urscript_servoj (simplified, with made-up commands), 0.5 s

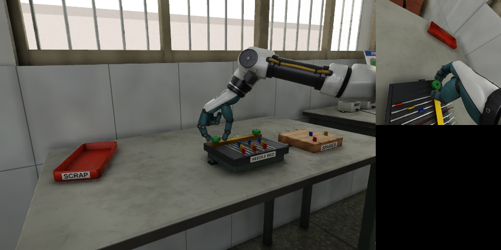R joints 11 21 95 33 -70 -18, 495 -317 75, -1 0 -100, 94 34 -1, 32, tips 15 23 124, 23 69 125, 6 70 125, -10 40 66, -21 39 59. Torso joints 435. Base. Camera 247 289 267, 48 -85 -23, -87 -48 -4
servoj([0.1909, 0.3737, 1.6553, 0.5805, -1.2301, -0.3228])
rq_move(171)
set_thumb([0.015, 0.023, 0.124])
set_index([0.023, 0.069, 0.125])
set_middle([0.006, 0.070, 0.125])
set_ring([-0.010, 0.040, 0.066])
set_little([-0.021, 0.039, 0.059])
set_torso([0.435])
set_base([0.000, 0.000, 0.0000])

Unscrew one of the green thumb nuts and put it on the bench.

servoj([0.2219, 0.0487, 1.5604, -0.3903, -1.3078, 0.7632])
set_little([-0.021, 0.039, 0.058])
set_base([0.000, 0.000, -0.0001])
